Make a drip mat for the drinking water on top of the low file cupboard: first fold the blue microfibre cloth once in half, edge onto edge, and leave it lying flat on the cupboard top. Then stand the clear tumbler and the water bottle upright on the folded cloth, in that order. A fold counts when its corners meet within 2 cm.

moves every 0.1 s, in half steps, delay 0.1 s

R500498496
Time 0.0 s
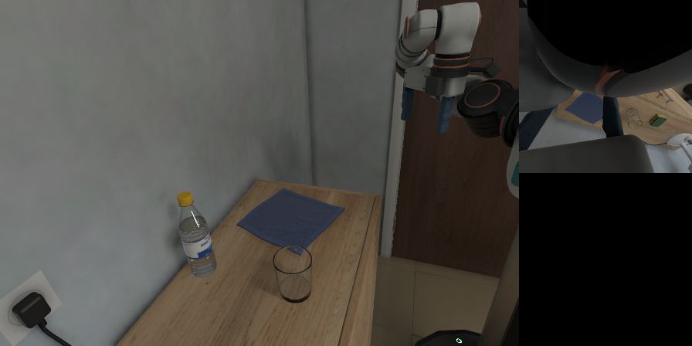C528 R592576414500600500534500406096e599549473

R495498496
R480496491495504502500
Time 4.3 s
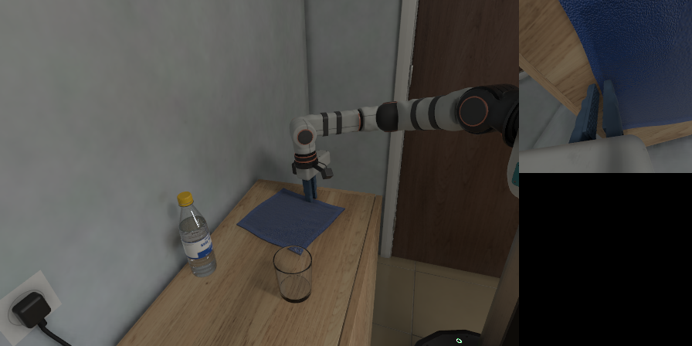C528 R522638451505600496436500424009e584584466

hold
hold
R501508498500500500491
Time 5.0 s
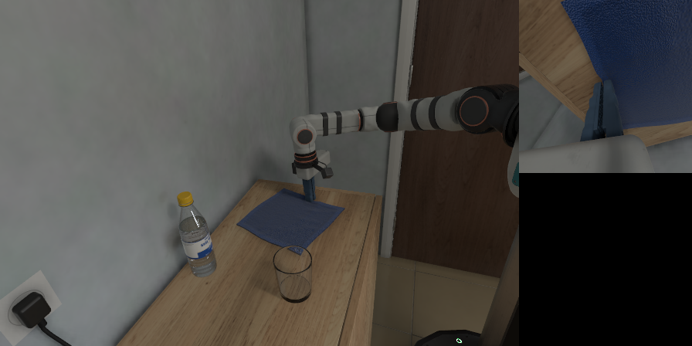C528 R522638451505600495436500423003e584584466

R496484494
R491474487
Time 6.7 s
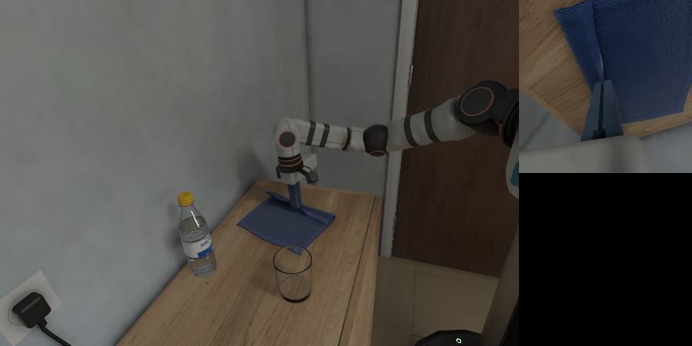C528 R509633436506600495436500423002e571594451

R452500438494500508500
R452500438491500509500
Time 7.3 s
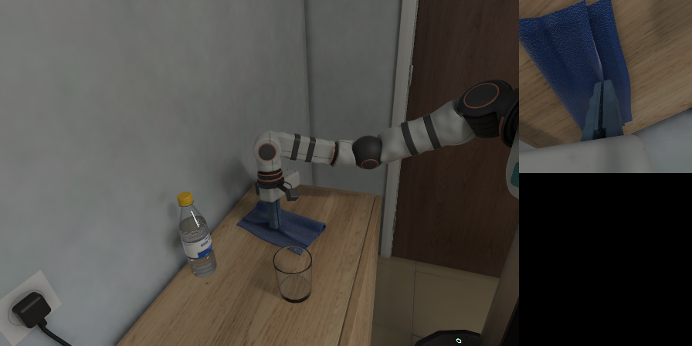C528 R492633415497599485438486423002e558593431

R476506471495502506500
R490504484
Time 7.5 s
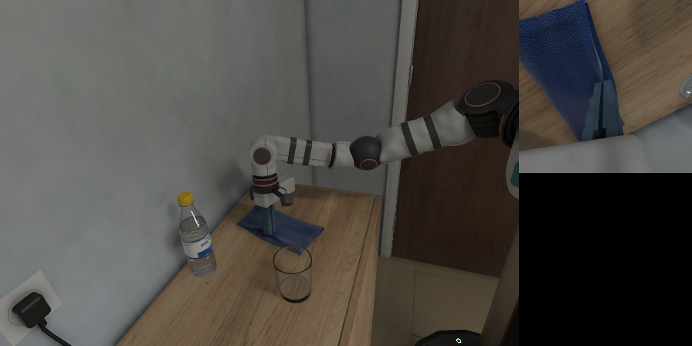C528 R489634411496598483438484424002e557591428

hold
hold
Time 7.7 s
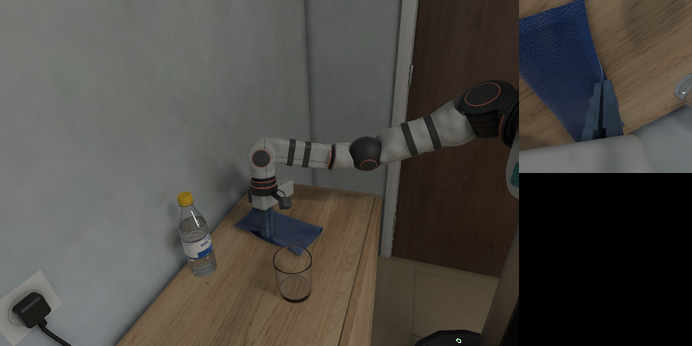C528 R488635411495598483438483424002e557592428

R502498501
hold
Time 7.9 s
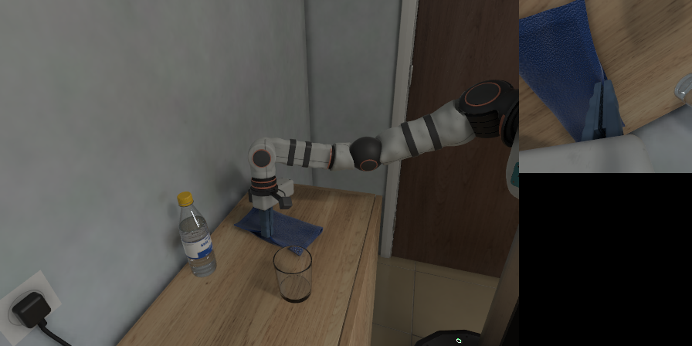C528 R488635411495598483438483424002e557591428

hold
R507498503
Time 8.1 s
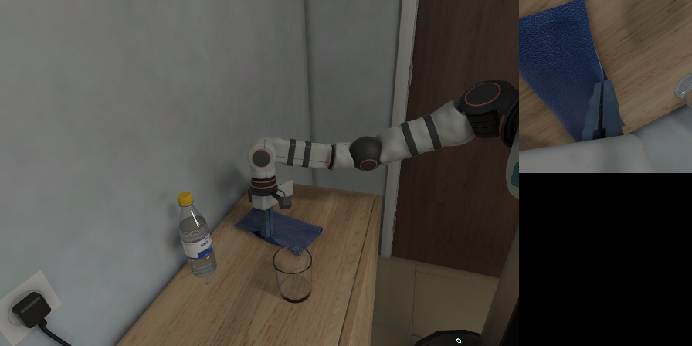C528 R488635411495598483438483424002e557591428

R512498508500500500518
R508498506
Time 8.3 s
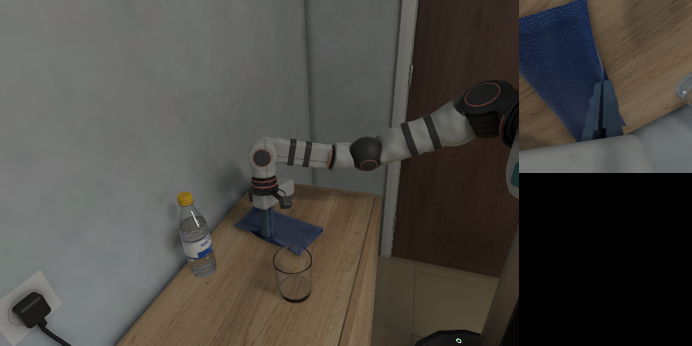C528 R489634412495598483437483424005e558592429

hold
hold
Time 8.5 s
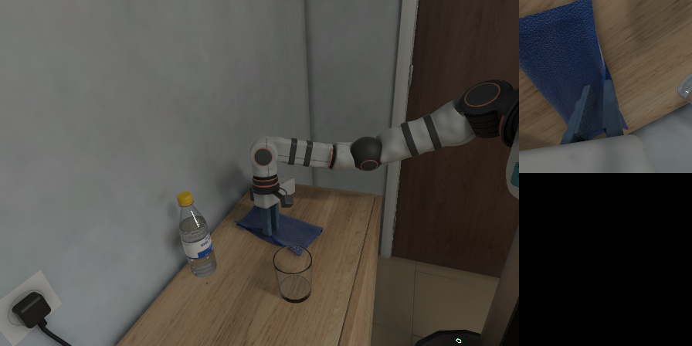C528 R489634412495598483437483424020e558592429

R503496499500500500509
R503476499
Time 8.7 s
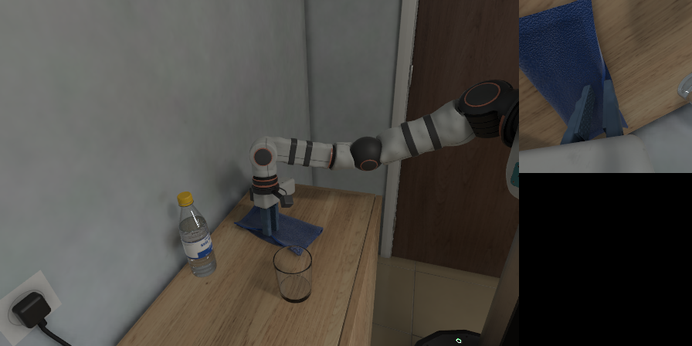C528 R489634412495598483437483424025e558592429

R503454497497500501518
R504438486496506498500
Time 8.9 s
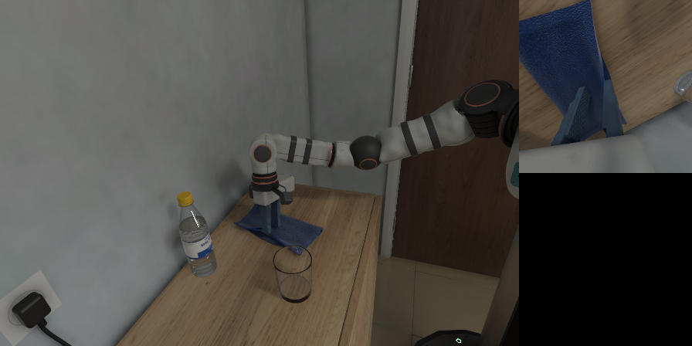C528 R489630412495598482437482424044e557591430

R504430473494514493520
R505440456492520490500
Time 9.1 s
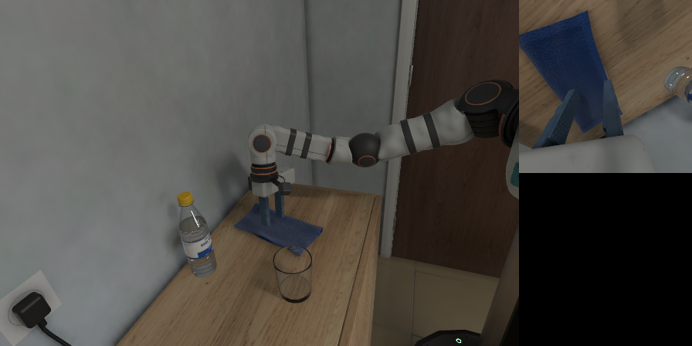C528 R490624410495598481435482426052e556589429

R506452445490526489516
R504460444488528488500
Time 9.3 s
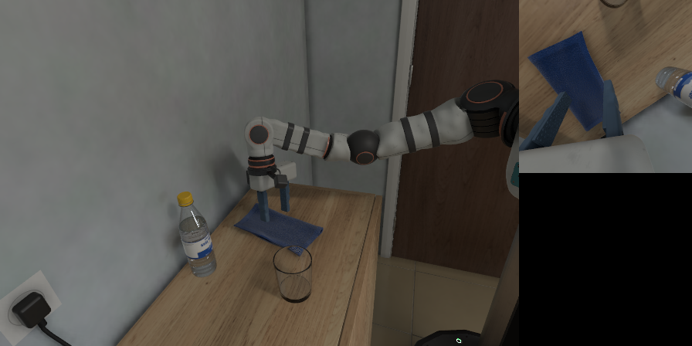C528 R490616403498597477425483436078e553585425

R506466445486526487511
R506472443486528487500
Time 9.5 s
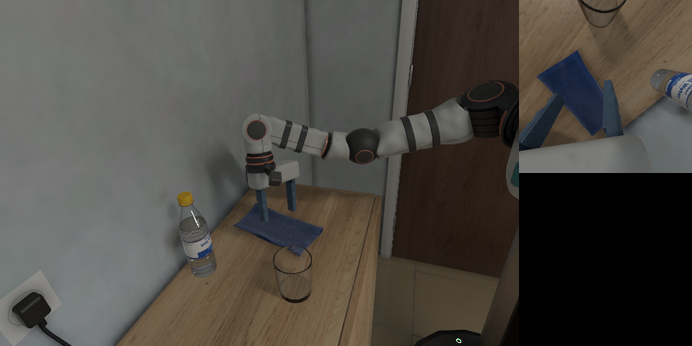C528 R490614399500596473420484443083e553584424

R505478443488528488506
R504484444488526488500
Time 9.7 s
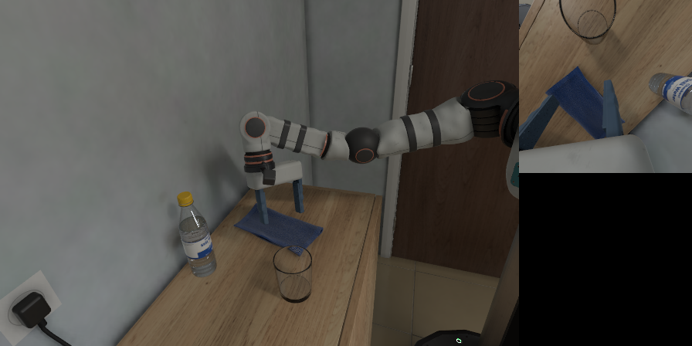C528 R490610391502595468412486455095e551581419

R504488444486526487500
R505494443486528487500
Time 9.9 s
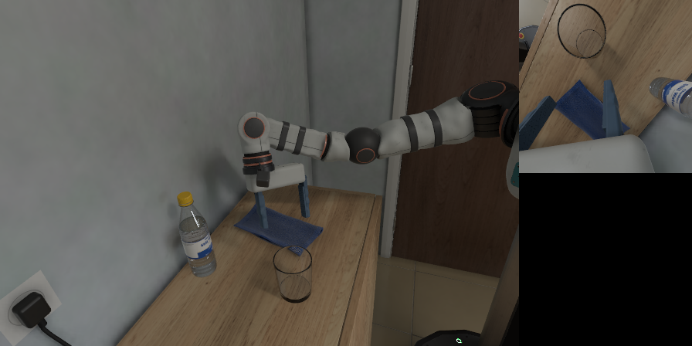C528 R490609385503593463407489465095e551581417

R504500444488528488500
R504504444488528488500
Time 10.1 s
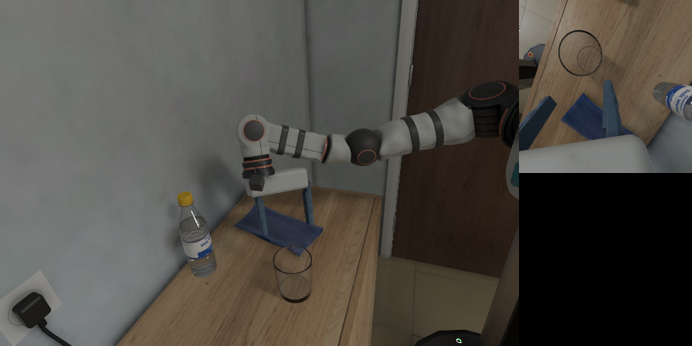C528 R491609380503591459404492474095e551581416

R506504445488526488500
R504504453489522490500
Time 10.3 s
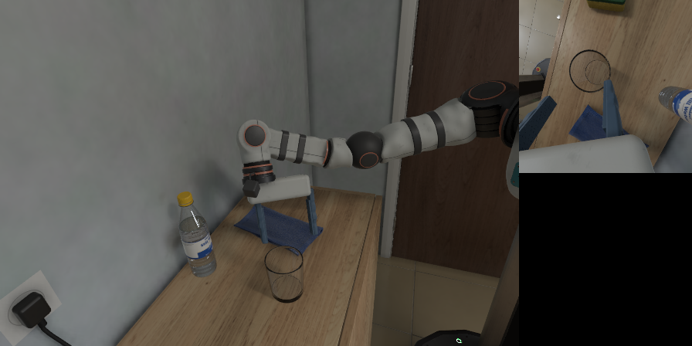C528 R491610374503589455401496485095e551582413

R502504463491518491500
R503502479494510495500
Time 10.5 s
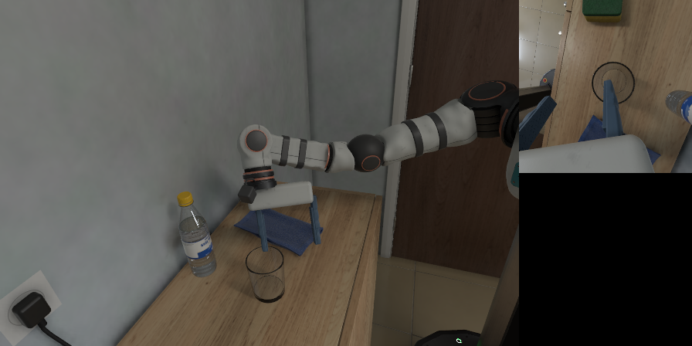C528 R491610369502587452400499493095e551583412

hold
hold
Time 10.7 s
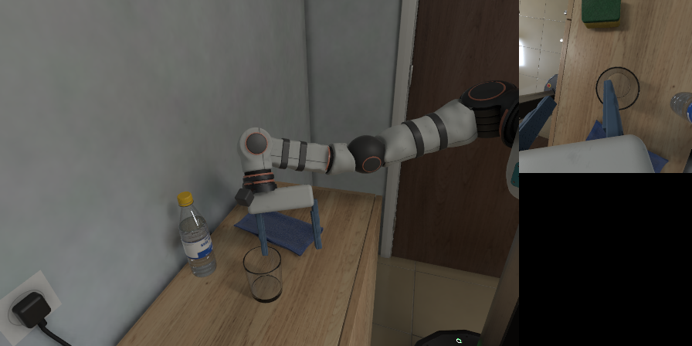C528 R491611368502586450400501496095e551583411

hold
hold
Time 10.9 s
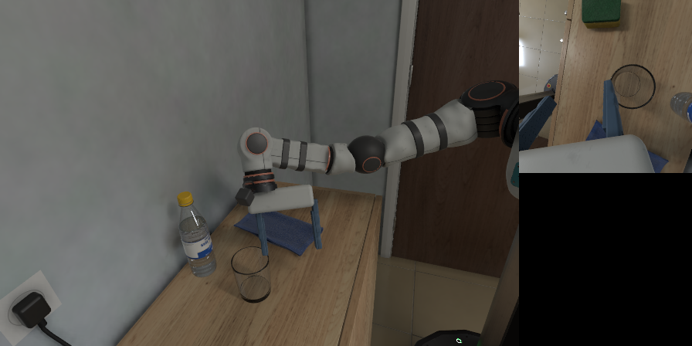C528 R491611368502586450400500496095e551583411

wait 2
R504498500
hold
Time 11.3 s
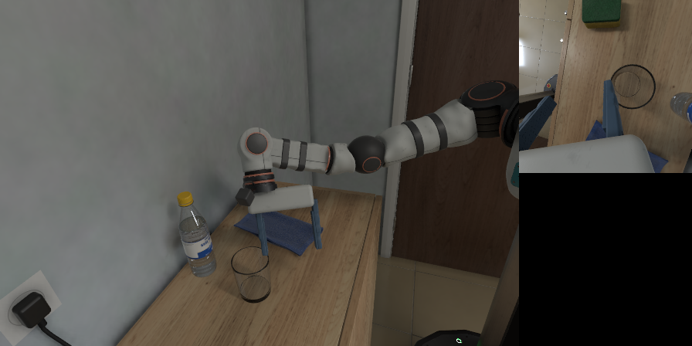C528 R491611368502586450400500496095e551583411

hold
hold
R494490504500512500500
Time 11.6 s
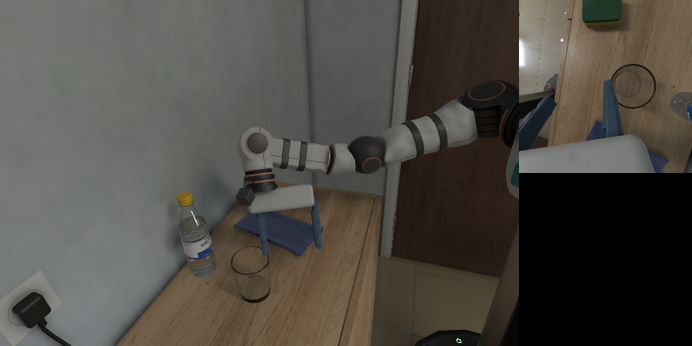C528 R491611368502586450400500496095e551584411

R482480509500526500500
R471472515502540501500
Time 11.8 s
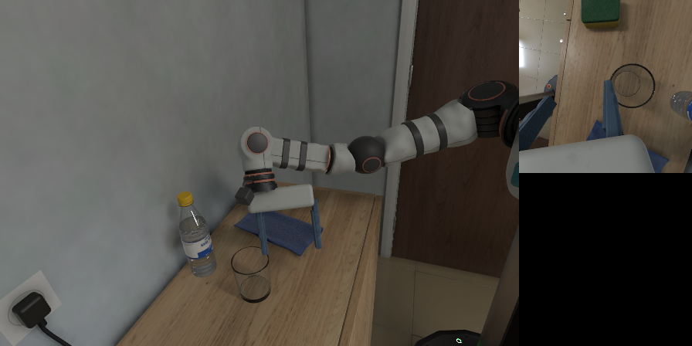C528 R490610368501586450400501500095e551583411

R461470522502550501500
R457482526499558502500
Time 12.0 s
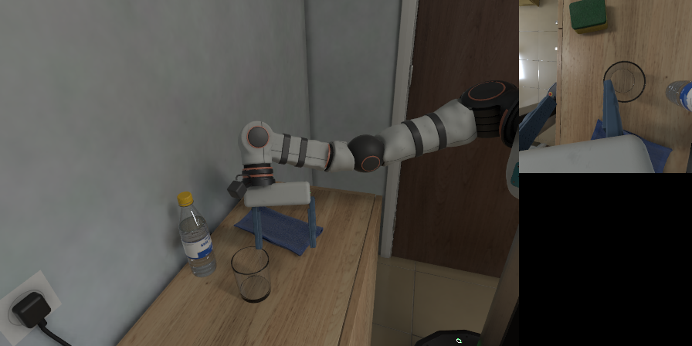C528 R486606371491587451402501520095e551582413

R456500528499560502500
R458516529500556500500
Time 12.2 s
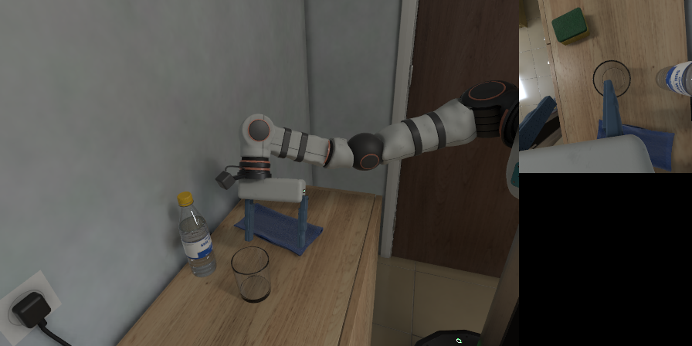C528 R481605374480587454409501542095e551584414

R464526525500550500500
R475526517501538503500
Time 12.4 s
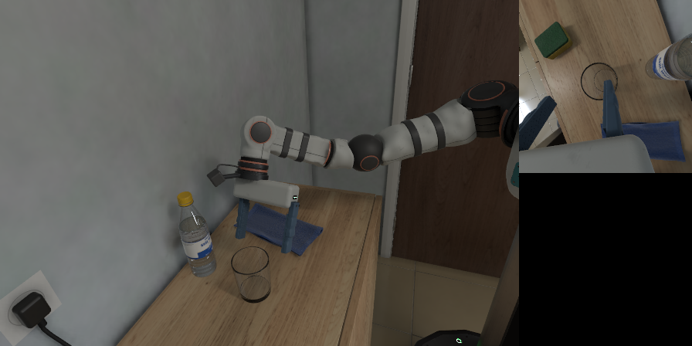C528 R477606376473587458417501556095e552584414

R483518512501524503500
hold
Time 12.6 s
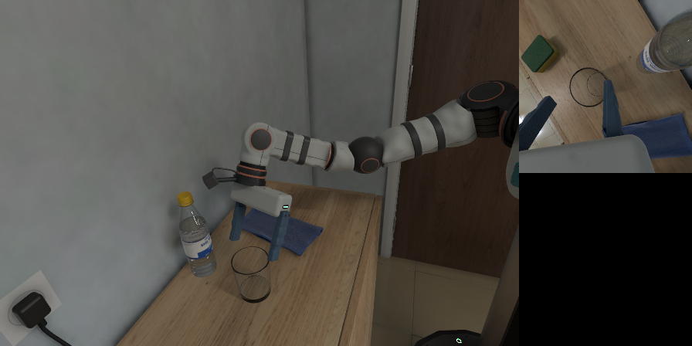C528 R473610379465587464428500570095e552586415

R502500501500502500500
hold
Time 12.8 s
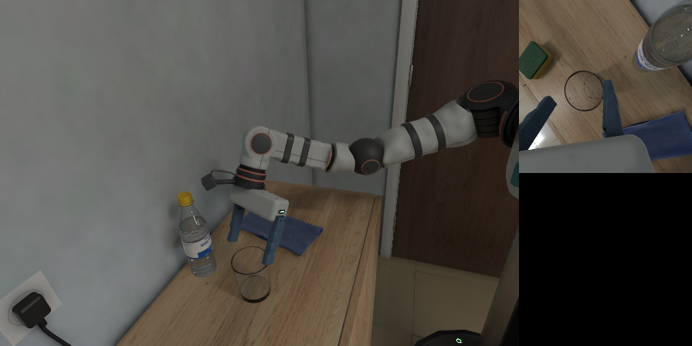C528 R472611379464587465430500571095e552586415

hold
R500518496
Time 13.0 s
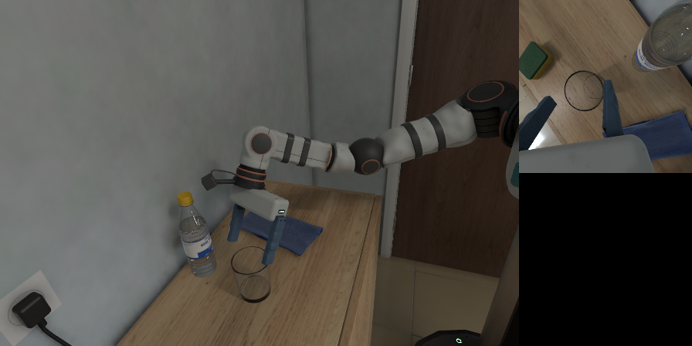C528 R472611379464587465430500572095e552586415

R496538494
R497548492
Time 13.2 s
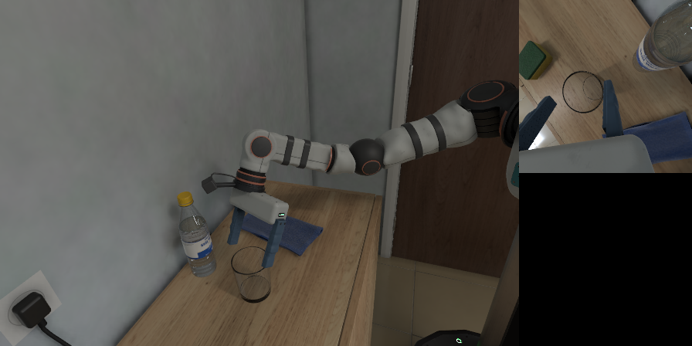C528 R472615379465587465430500572095e553587414

R499550488
R500544487
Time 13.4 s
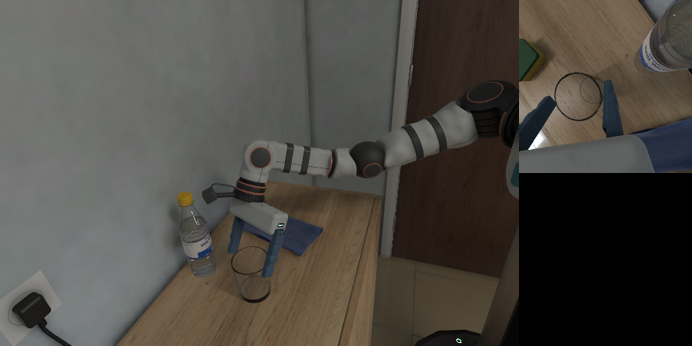C528 R471619378465587465430500572095e553588414

R501538487500500500496
R502530492
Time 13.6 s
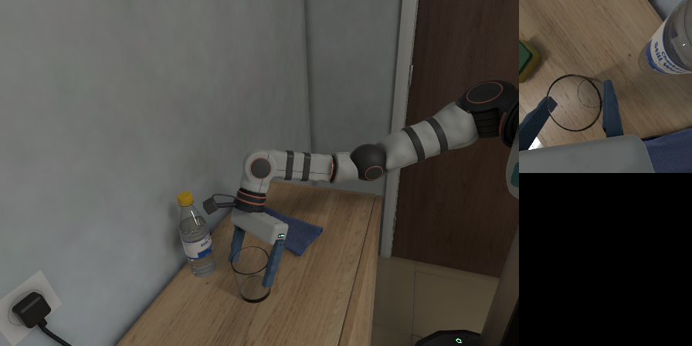C528 R471625376465587465430501572095e554590413

R503520495
R504508495
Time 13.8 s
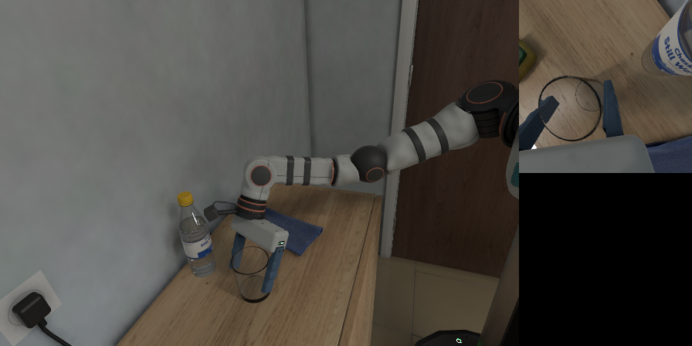C528 R471628376465587465430501572091e554590412

hold
R503498499
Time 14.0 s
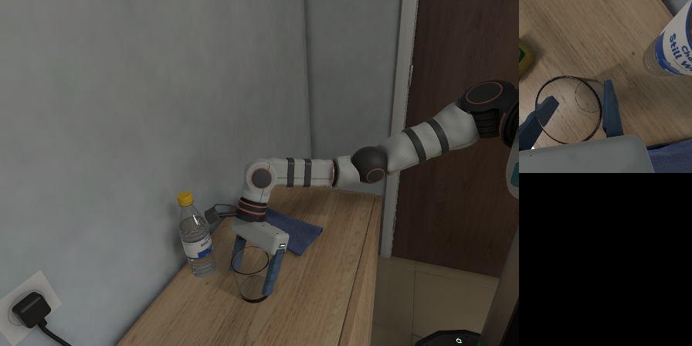C528 R471628376465587465430501572091e554591412

R503500499502500501479
hold
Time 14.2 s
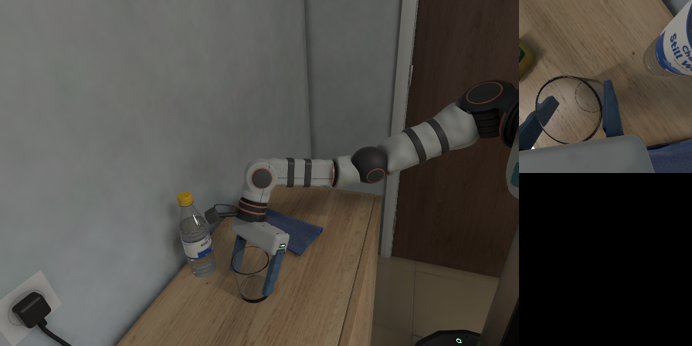C528 R471628376465587465430500572078e554591412

R503498499
hold
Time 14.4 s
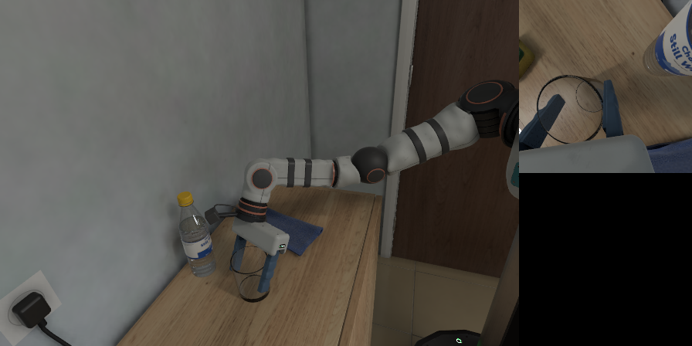C528 R471628376465587465430500572078e554591412

R503496499
R503480499
R503464497
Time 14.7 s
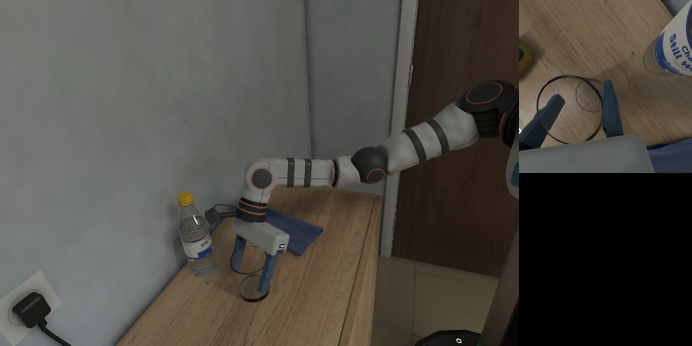C528 R471627376464587466430500572079e554591412

R503458497
R503462499
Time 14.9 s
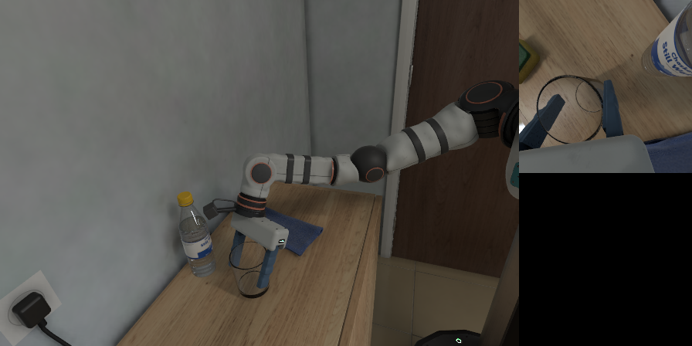C528 R471623375464587466430500572079e553589412

R504478500
hold
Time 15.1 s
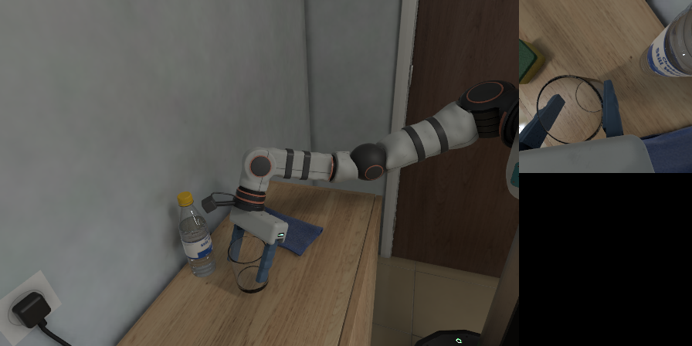C528 R471620375464587466430500572079e553589412

hold
hold
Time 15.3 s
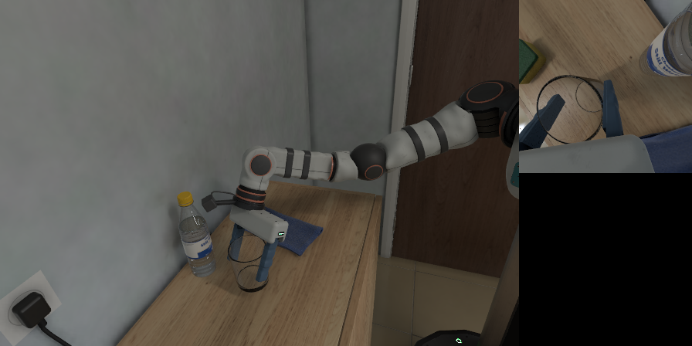C528 R471620375464587466430500572079e553589412

R514496517498500499500
R527494537
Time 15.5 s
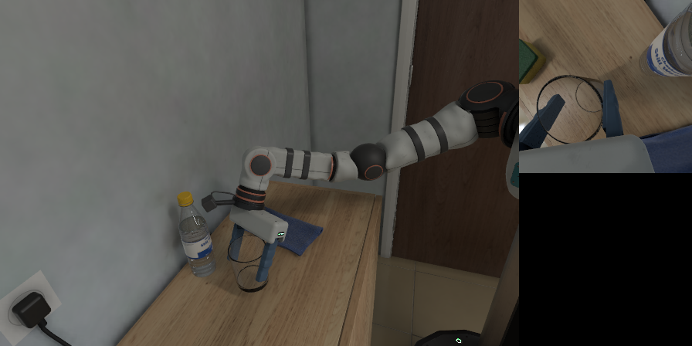C528 R472620377465587465430500572079e554590413

R537496557
R544496571
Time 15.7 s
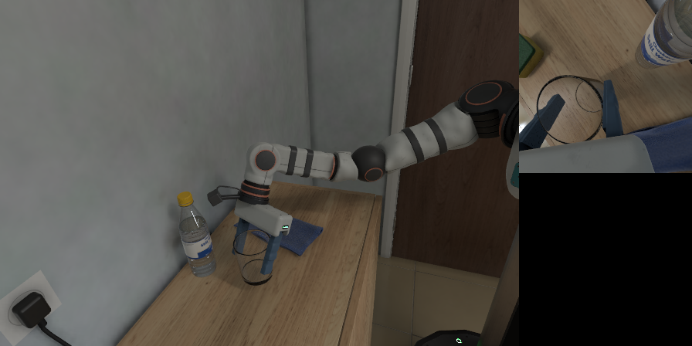C528 R474620381464587465430500572079e555592416

R549496580
R553498586500502500500
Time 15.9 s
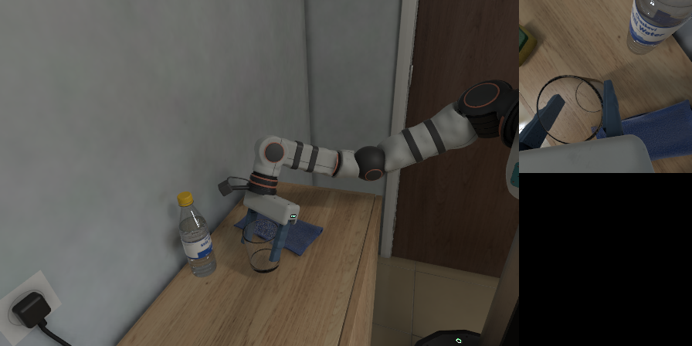C528 R481620392464587465430500571079e560597427

R554498587
R554496587
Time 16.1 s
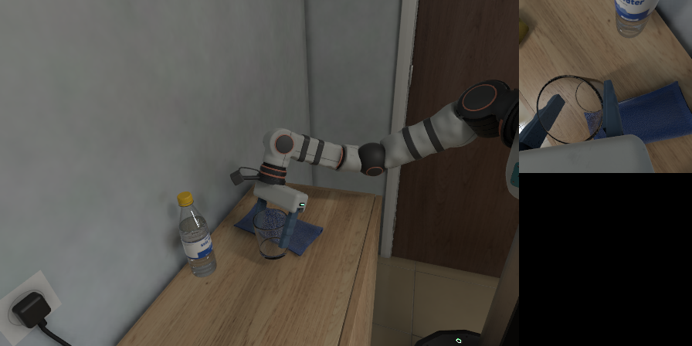C528 R485620399464586465431500572079e562598433

R551498581
R545504569
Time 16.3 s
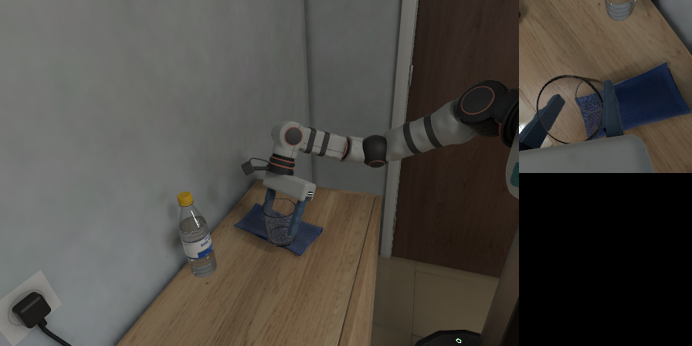C528 R492620411464586465431500572079e570597448

R530518545
R516530523
